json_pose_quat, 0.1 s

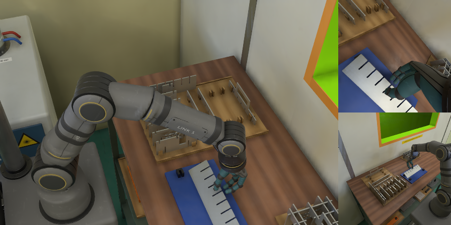R 455 -134 54, -47 0 -88, 88 0 -47, 21, tips 13 22 105, 18 56 105, 3 56 106. Base. Camera 116 -702 1015, 22 65 -72, 95 -32 0
{"arm": {"position": [0.455, -0.134, 0.054], "rotation": [0.173, -0.685, -0.686, 0.172], "gripper": 0.021, "thumb": [0.013, 0.022, 0.105], "index": [0.018, 0.056, 0.105], "middle": [0.003, 0.056, 0.106]}, "base": [0.000, 0.000, 0.000]}

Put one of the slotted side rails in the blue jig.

{"arm": {"position": [0.450, -0.134, 0.043], "thumb": [0.013, 0.023, 0.104], "index": [0.018, 0.056, 0.106], "middle": [0.003, 0.056, 0.105]}}
